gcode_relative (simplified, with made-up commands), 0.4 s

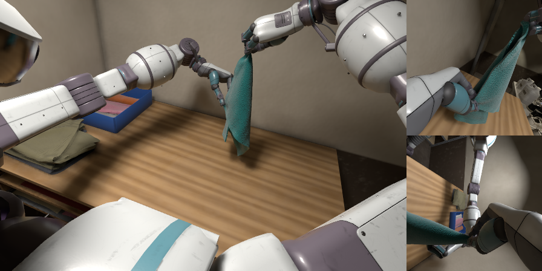R 787 -131 483, 61 48 -63, -62 79 1, 0, tips 27 49 153, 30 68 156, 7 55 152. L 827 -63 260, -63 -44 -64, -58 82 0, 0, tips 21 -50 154, 28 -68 155, 5 -63 154. Base. Camera 18 -248 683, 77 24 -58, 36 -93 9

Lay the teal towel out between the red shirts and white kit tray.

T1 G91 G1 X8.8 Y2.0 Z-1.7 A-0.5 B0.7 C-8.9 S0.0
T2 G91 G1 X9.8 Y15.7 Z6.3 A-1.0 B-0.4 C3.7 S0.0
